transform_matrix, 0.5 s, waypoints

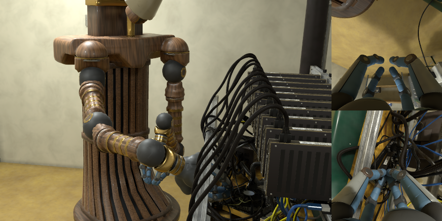R 969 -241 837, 27 82 -50, 78 12 62, 6, tips 0 -16 179, 11 -2 181, 0 10 182, -15 1 180. L 385 -107 607, 27 -42 -87, 28 89 -35, 28, tips 0 24 179, 24 0 179, 0 -24 179, -24 0 179. Camera 1798 -1111 1392, -77 58 -25, 60 80 2
right matrix: -0.565 0.779 0.271 0.969 0.554 0.115 0.825 -0.241 0.611 0.616 -0.497 0.837; gripper: 0.006; thumb: 0.000 -0.016 0.179; index: 0.011 -0.002 0.181; middle: 0.000 0.010 0.182; ring: -0.015 0.001 0.180
left matrix: -0.924 0.276 0.266 0.385 0.146 0.895 -0.422 -0.107 -0.354 -0.351 -0.867 0.607; gripper: 0.028; thumb: 0.000 0.024 0.179; index: 0.024 0.000 0.179; middle: 0.000 -0.024 0.179; ring: -0.024 0.000 0.179

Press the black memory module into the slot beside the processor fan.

right matrix: -0.571 0.775 0.270 0.969 0.546 0.112 0.830 -0.238 0.613 0.621 -0.487 0.835; gripper: 0.000; thumb: 0.000 0.026 0.145; index: -0.048 0.000 0.116; middle: 0.000 -0.054 0.117; ring: 0.040 0.000 0.123
left matrix: -0.923 0.278 0.264 0.385 0.148 0.894 -0.423 -0.106 -0.354 -0.352 -0.867 0.606
